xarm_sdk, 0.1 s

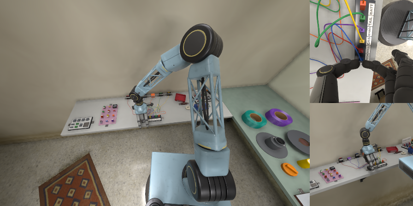R 496 337 54, -5 -9 -99, -98 -17 7, 4, tips 0 -16 159, 30 94 176, 0 12 161, -30 95 176. Camera 16 208 831, 64 4 -77, 6 -100 0
arm.set_servo_cartesian([496.2, 336.6, 54.5, 176.2, -4.4, -79.7])
arm.set_gripper_position(25)
arm.move_thumb(0.0, -16.0, 158.9)
arm.move_index(30.3, 94.3, 176.0)
arm.move_middle(0.0, 11.8, 160.8)
arm.move_ring(-30.3, 94.8, 176.0)

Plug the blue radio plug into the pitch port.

arm.set_servo_cartesian([496.1, 337.6, 52.3, 175.9, 1.1, -79.7])
arm.set_gripper_position(0)
arm.move_thumb(0.0, 0.0, 148.8)
arm.move_index(30.3, 94.4, 175.9)
arm.move_middle(0.0, -12.1, 144.8)
arm.move_ring(-30.3, 94.9, 175.9)
